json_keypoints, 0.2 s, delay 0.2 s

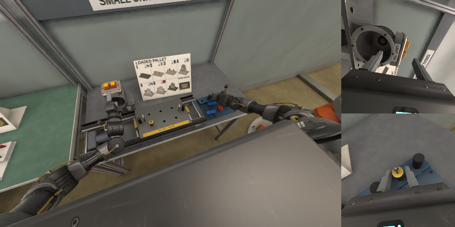R 576 -574 49, 70 -33 -63, -43 -90 0, 37. L 646 157 211, 100 -1 1, -1 0 100, 81. Base. Camera 116 -24 739, 51 -18 -84, -34 -94 0
{"right": {"points": [491.4, -534.4, 124.8, 587.7, -548.6, 49.1, 563.6, -599.8, 49.2]}, "left": {"points": [526.1, 157.7, 210.6, 645.8, 156.5, 261.9, 646.5, 156.5, 160.9]}, "base": [0.0, 0.0, 0.000]}

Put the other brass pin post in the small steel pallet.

{"right": {"points": [491.5, -534.5, 128.9, 580.1, -565.3, 53.3, 571.6, -583.4, 53.3]}, "left": {"points": [525.9, 158.2, 210.6, 645.6, 156.7, 261.8, 646.2, 156.8, 160.8]}, "base": [0.2, 0.0, 0.000]}
